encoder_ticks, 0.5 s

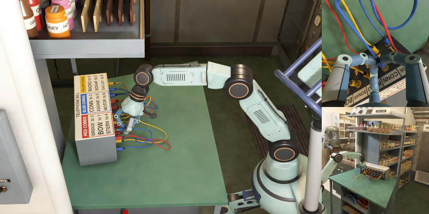R joints 11 19 67 20 65 -52, 627 -39 99, 34 21 -92, 73 55 40, 6, tips 0 -7 132, 14 12 133, -8 1 131. Torso joints 82. Base. Camera 534 1001 1112, -4 -76 -65, -100 4 2
2170,2263,2806,2276,2788,1451,6,0,-7,132,14,12,133,-8,1,131,82,0,0,2048

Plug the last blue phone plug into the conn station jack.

2180,2193,2973,2403,2565,1335,0,0,6,123,-3,-2,119,8,-4,118,82,0,0,2048
